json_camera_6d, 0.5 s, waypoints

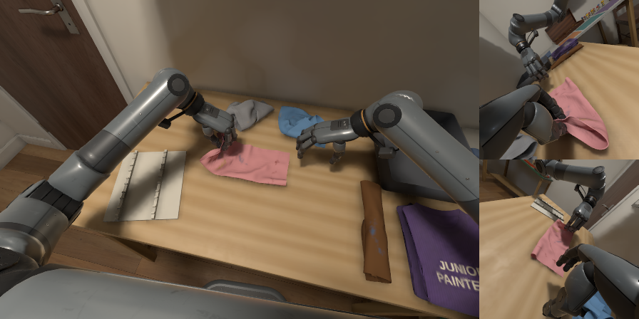R 219 -10 618, -2 56 83, -95 -26 15, 72, tips 17 3 124, 28 91 125, 6 91 125, -17 91 121. L -51 -44 652, 9 58 81, -98 -9 17, 0, tips 16 -37 123, 24 -53 124, 6 -54 125, -13 -48 121. Base. Head 8 55. Camera 580, 0 -57 -82
{"right": {"position": [0.219, -0.010, 0.618], "rotation": [-0.304, 0.786, -0.539, -0.953, -0.265, 0.151], "gripper": 0.072, "thumb": [0.017, 0.003, 0.124], "index": [0.028, 0.091, 0.125], "middle": [0.006, 0.091, 0.125], "ring": [-0.017, 0.091, 0.121]}, "left": {"position": [-0.051, -0.044, 0.652], "rotation": [-0.170, 0.808, -0.564, -0.981, -0.087, 0.171], "gripper": 0.000, "thumb": [0.016, -0.037, 0.123], "index": [0.024, -0.053, 0.124], "middle": [0.006, -0.054, 0.125], "ring": [-0.013, -0.048, 0.121]}, "base": [0.000, 0.000, 0.000], "head": [0.139, 0.961]}

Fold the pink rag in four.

{"right": {"position": [0.221, -0.010, 0.616], "rotation": [-0.310, 0.784, -0.537, -0.950, -0.270, 0.154], "gripper": 0.072, "thumb": [0.017, 0.002, 0.124], "index": [0.028, 0.091, 0.125], "middle": [0.006, 0.092, 0.125], "ring": [-0.017, 0.091, 0.121]}, "left": {"position": [-0.050, -0.045, 0.651], "rotation": [-0.170, 0.808, -0.565, -0.981, -0.087, 0.171], "gripper": 0.000, "thumb": [0.018, -0.048, 0.120], "index": [0.023, -0.046, 0.121], "middle": [0.006, -0.049, 0.123], "ring": [-0.013, -0.049, 0.121]}, "base": [0.000, 0.000, 0.000], "head": [0.139, 0.961]}
